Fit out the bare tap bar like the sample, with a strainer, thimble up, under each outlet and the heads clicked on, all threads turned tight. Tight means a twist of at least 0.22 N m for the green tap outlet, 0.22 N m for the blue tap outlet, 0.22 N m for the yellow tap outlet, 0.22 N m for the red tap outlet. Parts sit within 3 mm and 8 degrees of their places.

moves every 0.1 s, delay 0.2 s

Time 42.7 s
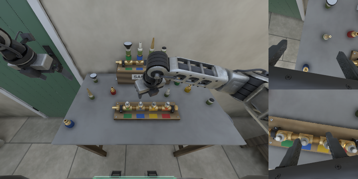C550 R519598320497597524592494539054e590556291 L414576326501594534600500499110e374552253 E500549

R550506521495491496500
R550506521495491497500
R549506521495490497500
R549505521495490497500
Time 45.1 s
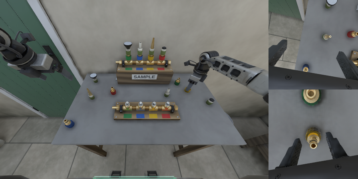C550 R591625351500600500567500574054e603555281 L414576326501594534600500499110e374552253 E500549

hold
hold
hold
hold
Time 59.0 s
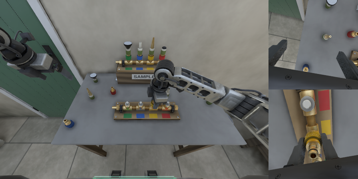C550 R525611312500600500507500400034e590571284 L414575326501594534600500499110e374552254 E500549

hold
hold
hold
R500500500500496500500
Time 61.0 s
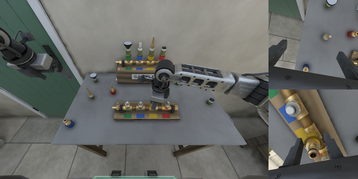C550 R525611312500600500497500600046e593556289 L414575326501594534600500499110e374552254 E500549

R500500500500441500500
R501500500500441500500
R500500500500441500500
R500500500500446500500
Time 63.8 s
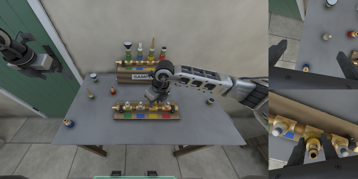C550 R525611312500600500597500523034e593561288 L414576326501594534600500499110e374552253 E500549

R500501500500558501500
R500501500500559501500e499508497
R500501500500559501500
R500501500500559501500
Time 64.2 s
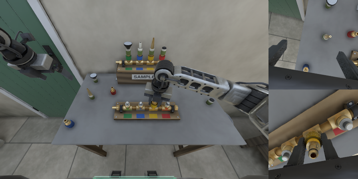C550 R525611312500600500586500449034e592565286 L414576326501594534600500499110e374552253 E500549

R500501500500559500500
R500501500501555500500
R500501500501534500500
R500501500501512500500
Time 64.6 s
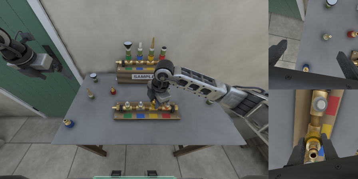C550 R525611312500600500518500402034e590570285 L414575326501594534600500499110e374552254 E500549

hold
hold
R500501500501500500512
hold
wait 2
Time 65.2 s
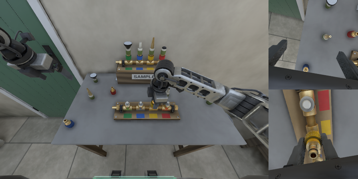C550 R525611312500600500507500400034e590570284 L414575326501594534600500499110e374552254 E500549

hold
hold
R500499500500496500500
R500499500500475500500
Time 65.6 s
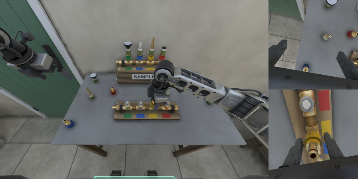C550 R525611312500600500507500400046e590570284 L414575326501594534600500499110e374552254 E500549

R500499501500454500500
R500500500500444500500
R500500500500442500500
R500500500500442500500
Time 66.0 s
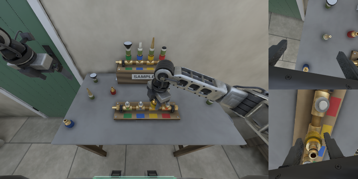C550 R525611312500600500568500427046e591567285 L414575326501594534600500499110e374552254 E500549

R500500500500442500500
R500500500500441500500
R500500500500441500500
R500499500500442500500
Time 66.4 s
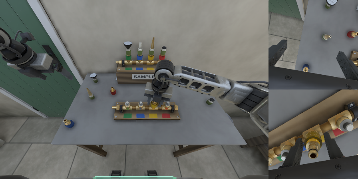C550 R525611312500600500600500494046e592562287 L414575326501594534600500499110e374552254 E500549

R500500500500442500500
R500500500500442500500
R500500500500442500500
R500500500500442500500
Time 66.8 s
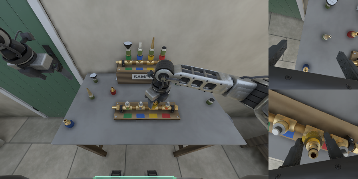C550 R525611312500600500569500573046e593558288 L414575326501594534600500499110e374552254 E500549

R500500500500442500500
R500500500500442500500
R500500500500441500500
R500500500500441500500
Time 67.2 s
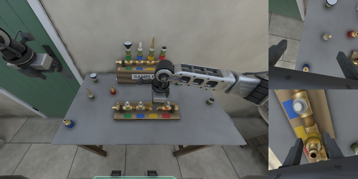C550 R525611312500600500489500599046e594555289 L414575326501594534600500499110e374552254 E500549

R500500500500442500500
R500500500500442500500
R500500500500442500500
R500500500500442500500
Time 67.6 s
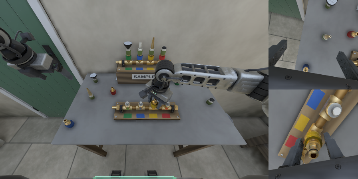C550 R525611312500600500411500545046e594551290 L414575326501594534600500499110e374552254 E500549

R500500500500442500500
R500500500500442499500
R500500500500445499500
R500499500500466500500
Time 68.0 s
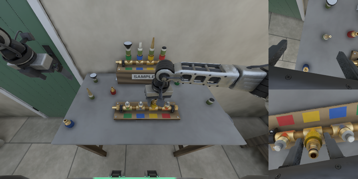C550 R525611312500600500404500471046e594549291 L414575326501594534600500499110e374552254 E500549

R500500500500488500500
R500500500500498500500
hold
R500500500500500500460
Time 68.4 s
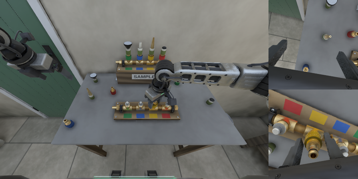C550 R525611312500600500418500443046e594548291 L414575326501594534600500499110e374552254 E500549

R500500500500500500460
R500500500500500500466
hold
R500500500500504500500
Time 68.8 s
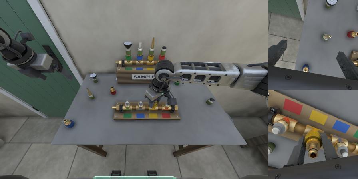C550 R525611312500600500418500443034e594548291 L414575326501594534600500499110e374552254 E500549

R500500500500524500500e500499500
R500500500500545500500
R500500500500555500500
R500500500500557500500
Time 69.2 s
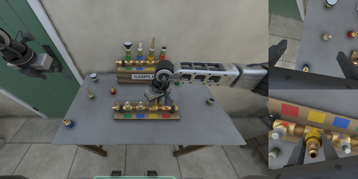C550 R525611312500600500403500475034e594548291 L414576326501594534600500499110e374552253 E500549

R500500500500557500500
R500500500500557501500
R500500500500557501500
R500500500500557500500
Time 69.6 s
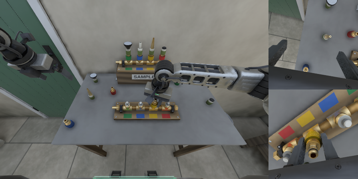C550 R525611312500600500417500556034e594552290 L414576326501594534600500499110e374552253 E500549

R500500500500557500500
R500500500500557500500
R500500500500557500500
R500500500500557500500
